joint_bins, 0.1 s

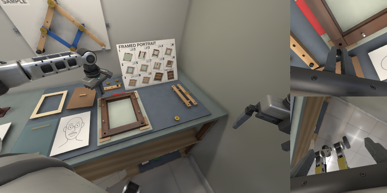R joints 97 61 -92 119 -85 92 -109, 379 -239 175, 0 0 -100, -22 -97 0, 110. L joints 70 72 -76 93 84 -85 -74, 432 417 83, 0 0 -100, -100 7 0, 11. Torso joints 401. Base. Head 21 44. Camera 116 30 478, 67 26 -70, 36 -93 0

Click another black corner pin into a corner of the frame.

128 128 128 128 128 128 128 255 126 128 127 128 127 130 128 0 128 128 128 128 128 128
